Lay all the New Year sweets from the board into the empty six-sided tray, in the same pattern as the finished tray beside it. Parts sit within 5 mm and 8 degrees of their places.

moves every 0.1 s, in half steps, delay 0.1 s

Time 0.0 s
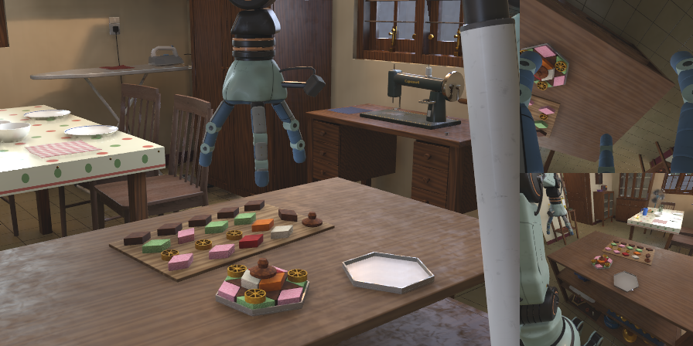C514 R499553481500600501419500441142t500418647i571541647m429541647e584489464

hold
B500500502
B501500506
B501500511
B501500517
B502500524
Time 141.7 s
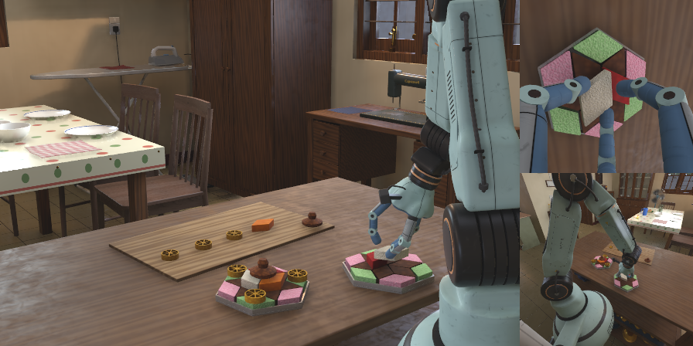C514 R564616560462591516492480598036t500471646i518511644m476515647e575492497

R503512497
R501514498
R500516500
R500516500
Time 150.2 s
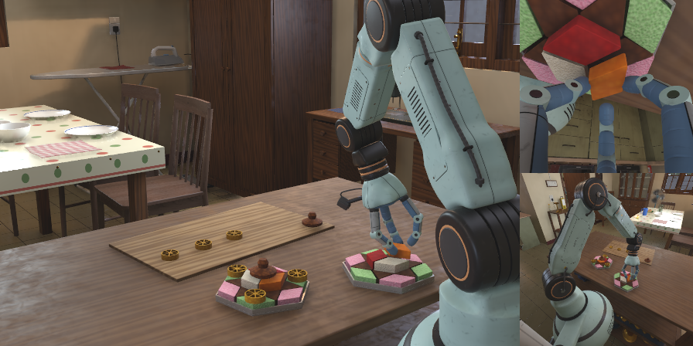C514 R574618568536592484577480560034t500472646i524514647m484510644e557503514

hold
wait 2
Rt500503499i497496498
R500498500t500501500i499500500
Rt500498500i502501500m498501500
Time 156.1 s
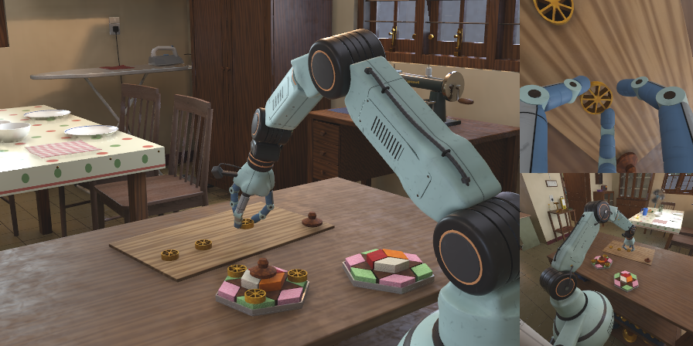C514 R490619617473591531535480591037t500471647i519511645m476516646e537523526

R608482453500504500500
R608488453499504498500
R608492453498504499500
R610496453498504499500
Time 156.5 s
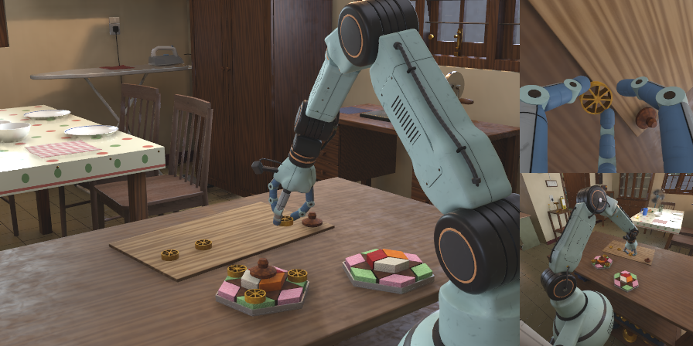C514 R513614607474591532537479590037t500471647i519511645m476516646e548509517

R610498453499504498500
R608500453499504498500m504494498
R608502453498504501500
R608506453498504501500
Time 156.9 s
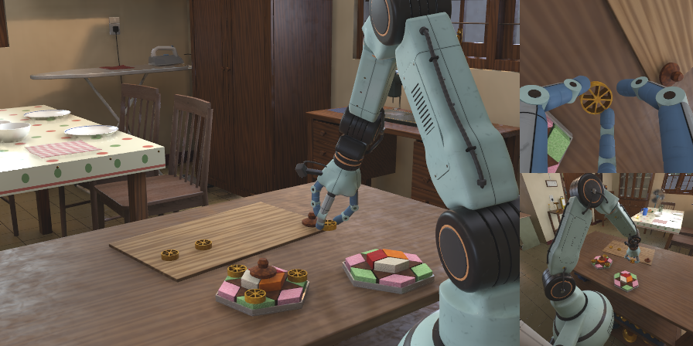C514 R536613596475591533540479589037t500471647i519511645m476516646e558500510

R600510455499504498500
R587514461499504498500
R559516474
R536516487
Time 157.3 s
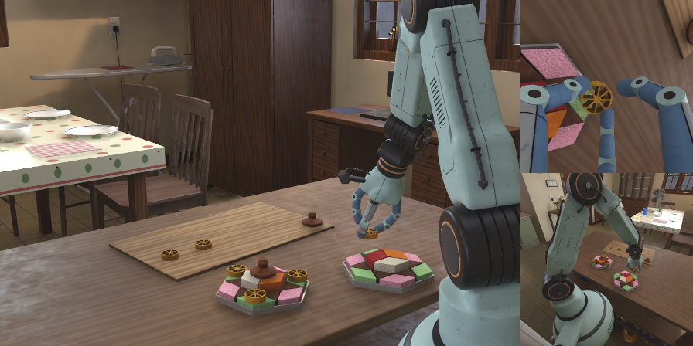C514 R560616586475591533543480588037t500471647i519511645m476515646e568496506

R515510494
R503504497
hold
hold
R500508500499504498500m503494498
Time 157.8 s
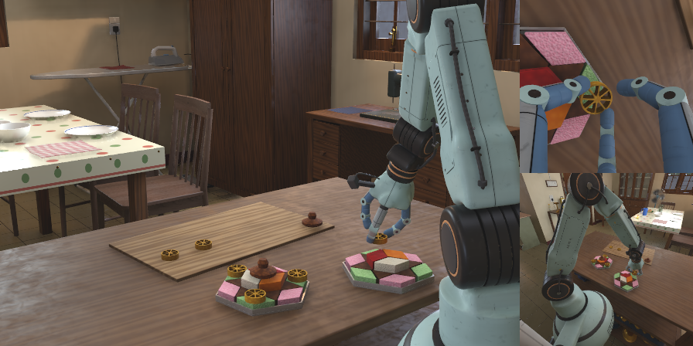C514 R563617585476591533543480588037t500471647i519511645m476515646e570496506

R500516500499508498500
R500520500
R500522500
R502520499
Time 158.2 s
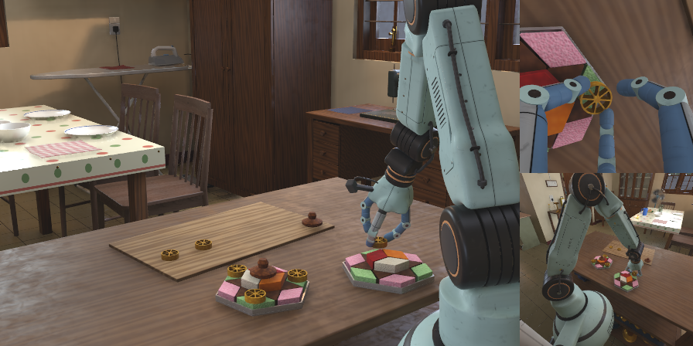C514 R563620585477592533546480587038t500471647i519511645m475515646e570497508

R500516500
R500510500
hold
hold
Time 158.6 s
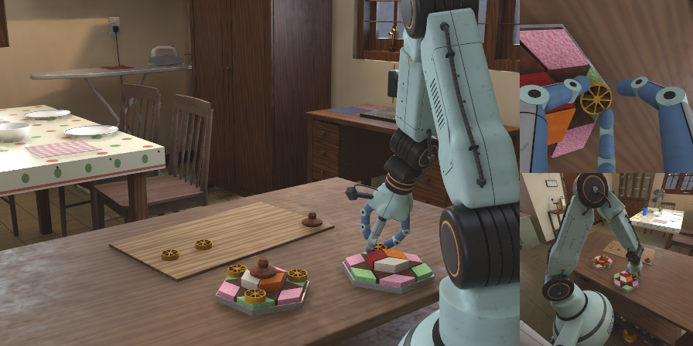C514 R563624585477592533546480587038t500471647i519511645m475515646e570498510

Rt500503499m503496499
R500498500t500501500m501498500
Rt500499500i501501500m499501500
R498496501t500497500i503502500m497502500
R499494502t500495500i505503501m496502500
